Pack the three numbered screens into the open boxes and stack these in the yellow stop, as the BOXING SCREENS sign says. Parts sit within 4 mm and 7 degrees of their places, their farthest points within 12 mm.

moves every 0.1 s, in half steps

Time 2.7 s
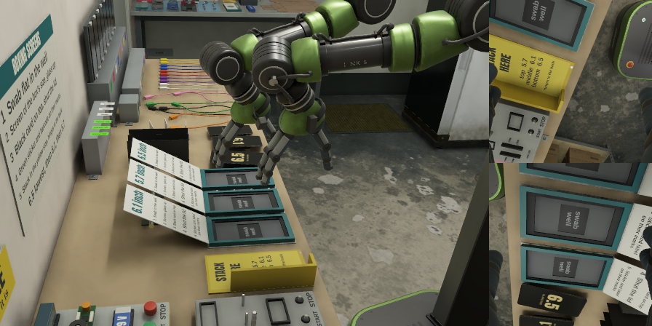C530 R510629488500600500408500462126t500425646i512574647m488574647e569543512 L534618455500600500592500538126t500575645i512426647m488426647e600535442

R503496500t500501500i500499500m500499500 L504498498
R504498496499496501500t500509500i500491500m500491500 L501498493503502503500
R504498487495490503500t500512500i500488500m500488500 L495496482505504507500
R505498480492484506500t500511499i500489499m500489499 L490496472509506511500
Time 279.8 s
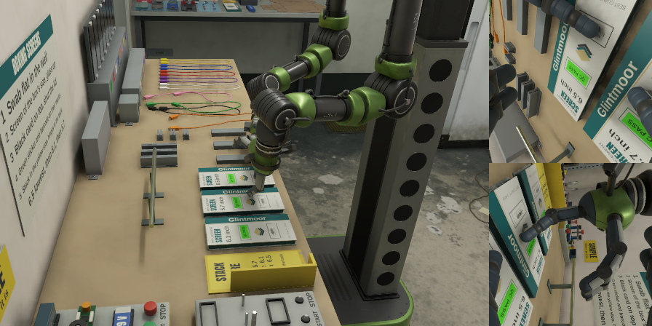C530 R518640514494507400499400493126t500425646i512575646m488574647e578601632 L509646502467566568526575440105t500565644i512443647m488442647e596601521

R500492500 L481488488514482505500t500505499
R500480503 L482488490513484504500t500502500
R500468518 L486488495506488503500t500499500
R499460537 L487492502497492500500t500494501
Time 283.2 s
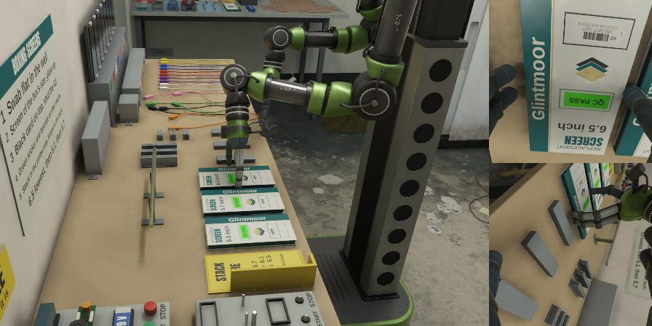C530 R521637578476547415487412455126t500425646i512575646m488574647e616590637 L504659518500600499515499401100t500560646i512442647m488442647e585601519

L500504506
L500504508
hold
L500504508t500497501
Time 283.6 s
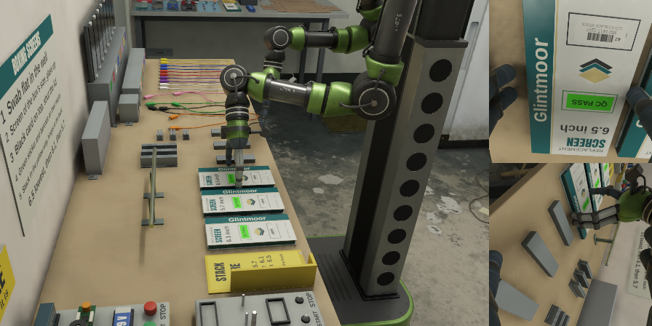C530 R521637578476547415487412455126t500425646i512575646m488574647e616590637 L503659519500600499515499401103t500563645i512442647m488442647e585601519

L502506504t500495501
L501508501t500494501
L501508499503500500500t500493501
L501508499t500492501
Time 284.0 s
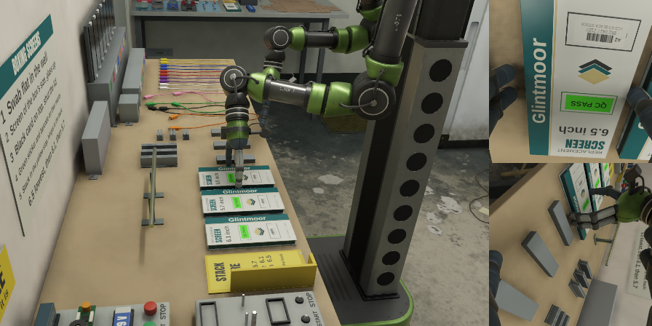C530 R521637578476547415487412455126t500425646i512575646m488574647e616590637 L504660519500600499515499401101t500561645i512442647m488442647e585601519

Lt500494501
hold
hold
Lt500497501i500504500m500503500
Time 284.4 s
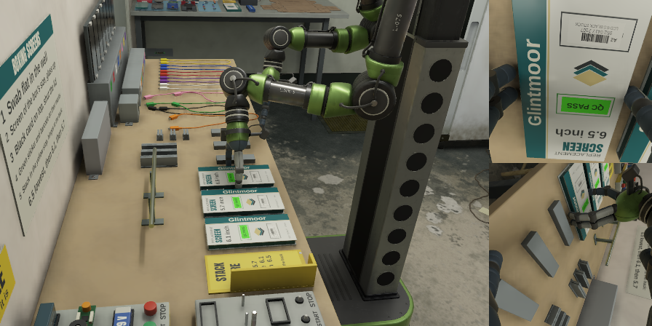C530 R521637578476547415487412455126t500425646i512575646m488574647e616590637 L503661519500600500515500401099t500558645i512443647m488442647e585601519

Lt500499500i500512500m500511500
Lt500499500i500512500m500511500
Lt500500499i500510500m500511500
L501500499t500496501i500500501m500498500
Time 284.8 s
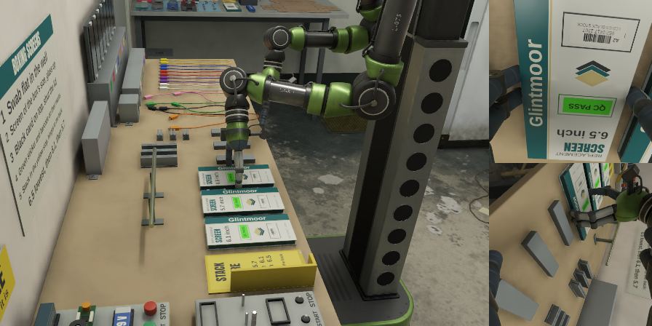C530 R521637578476547415487412455126t500425646i512575646m488574647e616590637 L503661519500600500515500401091t500560645i512452647m488452647e585601519

Lt500491501i500501500m500499500
Lt500487501i500503500m500501500
Lt500489501i500506500m500504500
Lt500490501i500509500m500507500
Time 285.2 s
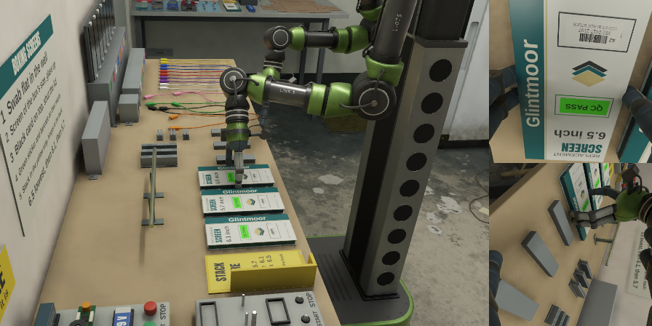C530 R521637578476547415487412455126t500425646i512575646m488574647e616590637 L503661519500600500515500401090t500556645i512449647m488449647e585601519

hold
Lm500507500
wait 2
L501498501
L501496501
L501486501
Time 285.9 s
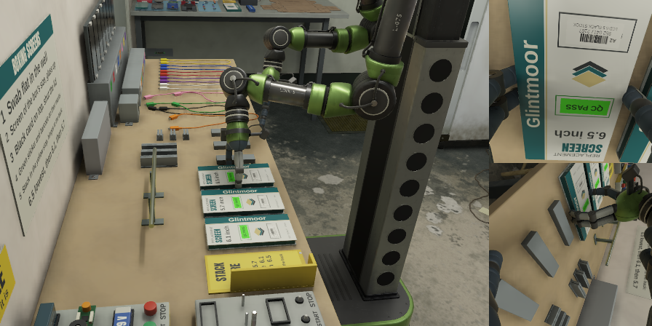C530 R521637578476547415487412455126t500425646i512575646m488574647e616590637 L503661519500600500515500401089t500556645i512450647m488450647e585601519

L501476499
L501466490
L500460476
L497464446
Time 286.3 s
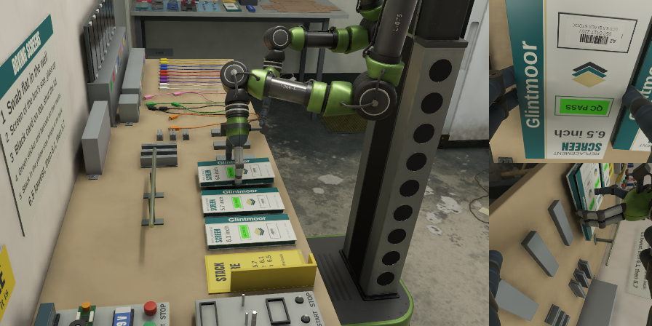C530 R521637578476547415487412455126t500425646i512575646m488574647e616590637 L503656517500600500515500401089t500556645i512450647m488450647e586601519

L494474414
L491484384
L488492366
L488496358
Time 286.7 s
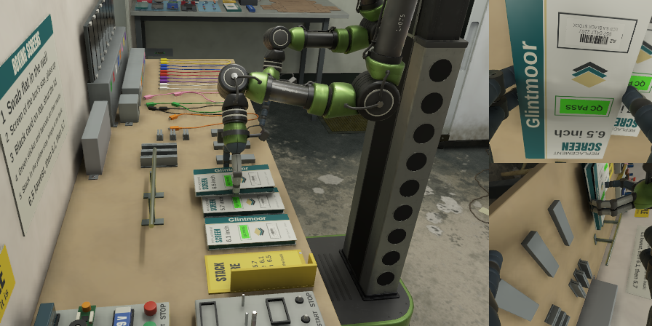C530 R521637578476547415487412455126t500425646i512575646m488574647e616590637 L502653499500600501515501401089t500556645i512450647m488450647e586601518

L489498353
L488498352
L488498352
L488498352
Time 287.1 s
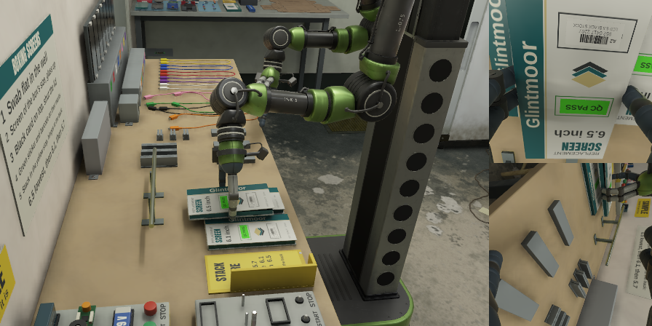C530 R521637578476547415487412455126t500425646i512575646m488574647e616590637 L500653476500600501515501401089t500556645i512450647m488450647e582600516

L488498352
L488498352
L489498353
L489496353
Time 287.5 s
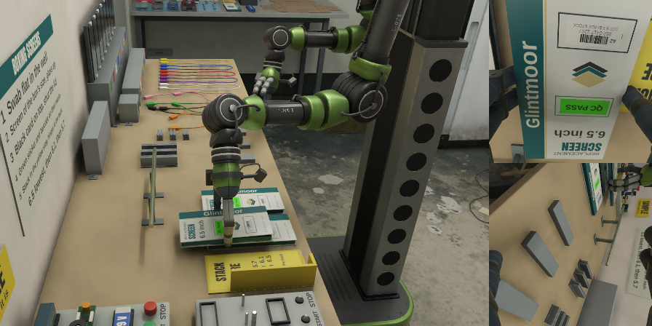C530 R521637578476547415487412455126t500425646i512575646m488574647e616590637 L499654452500600501515501401089t500556645i512450647m488450647e574599510

L489498356
L490500373
L493506397
L496512432
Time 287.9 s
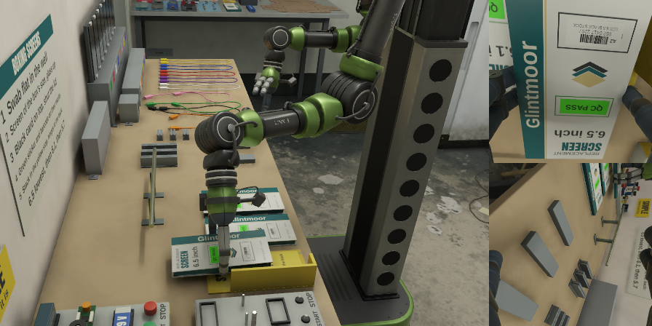C530 R521637578476547415487412455126t500425646i512575646m488574647e616590637 L497654433500600501515501401089t500556645i512450647m488450647e566596501

L498518463
L501522484
L500522494
L501520499
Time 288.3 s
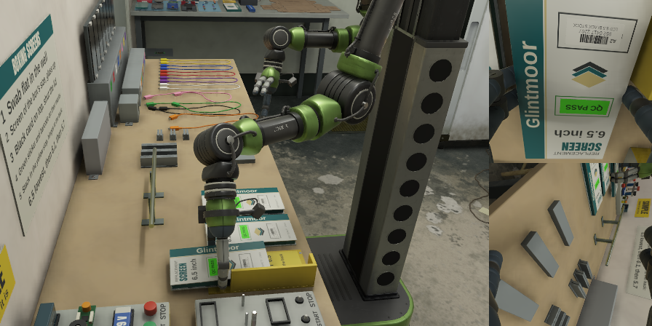C530 R521637578476547415487412455126t500425646i512575646m488574647e616590637 L497658429500600500515500401089t500556645i512450647m488450647e564595498

L501514499
hold
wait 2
L501500501t500493500i500506500m500505500
Lt500498500i500502500m500502500
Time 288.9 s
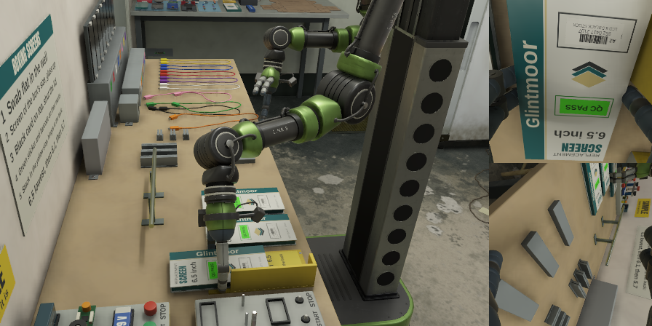C530 R521637578476547415487412455126t500425646i512575646m488574647e616590637 L497660429500600500515500401089t500556645i512449646m488449647e563595498

Lt500501500i500499500m500499500
Lt500502500i500498500m500498500
Lt500503500i500497500m500497500
Lt500504500i500496500m500496500
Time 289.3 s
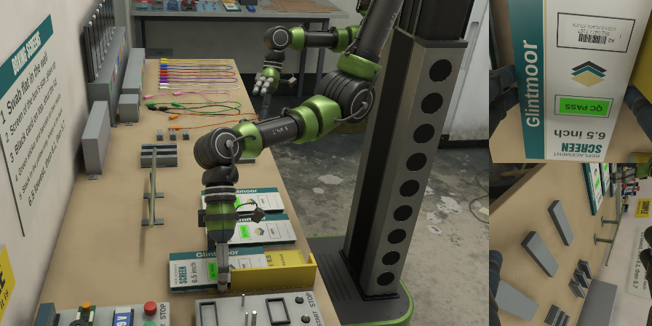C530 R521637578476547415487412455126t500425646i512575646m488574647e616590637 L497660429500600500515500401095t500559645i512446646m488446647e563595498

Lt500503500
Lt500500501i500496500m500496500
Lt500499500
hold
Lt500499500
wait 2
L501494501
L501490501
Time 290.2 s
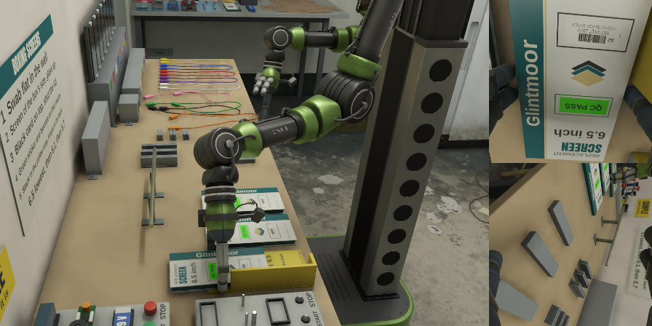C530 R521637578476547415487412455126t500425646i512575646m488574647e616590637 L497660429500600500515500401100t500559645i512442647m488442647e563595498

L501480501
L497470503
L475466513503500500500
L448470526507500501500
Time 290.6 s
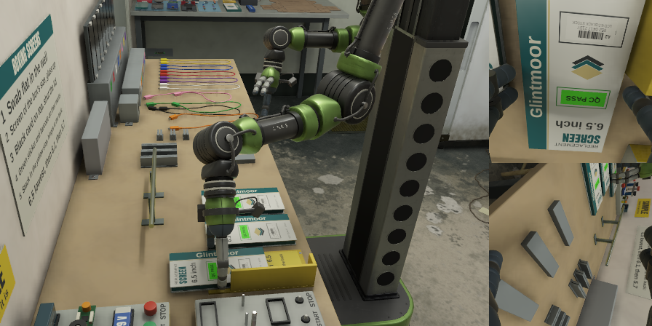C530 R521637578476547415487412455126t500425646i512575646m488574647e616590637 L496656429500600500515500401100t500559646i512442647m488442647e563595498

L414476539510500501500
L392482548511500502500
L378486555514500502500
L378490555514500502500
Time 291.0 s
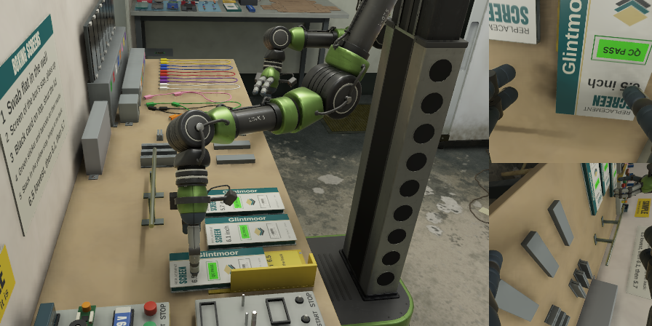C530 R521637578476547415487412455126t500425646i512575646m488574647e616590637 L481653436499600506515506401100t500559646i512442647m488442647e552590495

L403500545511500502500
L432512533509500502500
L469524520
L496528510
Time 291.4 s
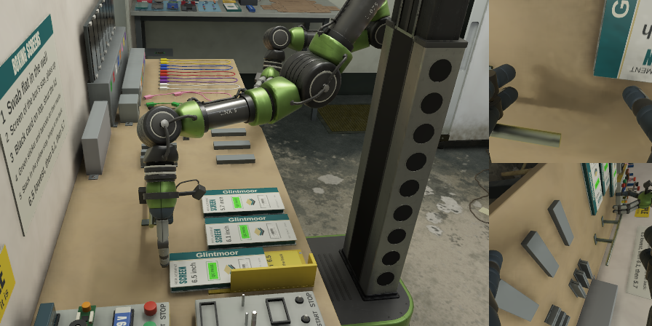C530 R521637578476547415487412455126t500425646i512575646m488574647e616590637 L468655442499599512515512402100t500559646i512442647m488442647e541583492

L522520506
L540514506
L553504507
L561502507
